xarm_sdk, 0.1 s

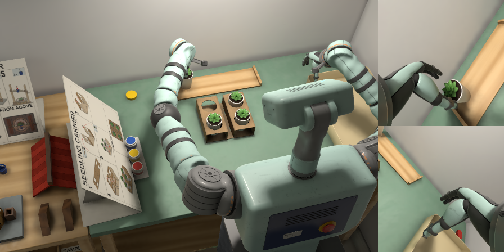R 555 -306 159, 0 0 -100, 100 5 0, 77, tips 13 -6 105, 18 84 106, 3 84 105. L 723 122 114, 0 0 -100, -97 26 0, 69, tips 13 1 105, 18 -81 106, 3 -80 105. Base. Camera -426 414 1363, 57 -15 -81, -24 -97 1
right.set_servo_cartesian([555.5, -306.1, 159.3, -179.9, 0.1, 93.0])
right.set_gripper_position(811)
right.move_thumb(12.8, -5.6, 104.7)
right.move_index(17.8, 83.9, 105.6)
right.move_middle(3.1, 83.8, 105.4)
left.set_servo_cartesian([722.7, 122.5, 113.7, 179.9, 0.0, -105.0])
left.set_gripper_position(729)
left.move_thumb(13.0, 1.1, 104.6)
left.move_index(17.6, -80.8, 105.7)
left.move_middle(3.1, -80.3, 105.0)
base.move(0.0, 0.0, 0.0)

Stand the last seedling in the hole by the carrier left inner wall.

right.set_servo_cartesian([555.3, -305.8, 159.6, -179.9, 0.1, 93.0])
right.set_gripper_position(812)
right.move_thumb(12.9, -5.6, 104.7)
right.move_index(17.8, 83.2, 105.5)
right.move_middle(3.1, 84.6, 105.3)
left.set_servo_cartesian([721.7, 122.5, 93.9, 179.9, 0.0, -105.0])
left.set_gripper_position(650)
left.move_thumb(13.0, -3.9, 104.6)
left.move_index(17.6, -77.8, 105.7)
left.move_middle(3.1, -75.3, 105.0)
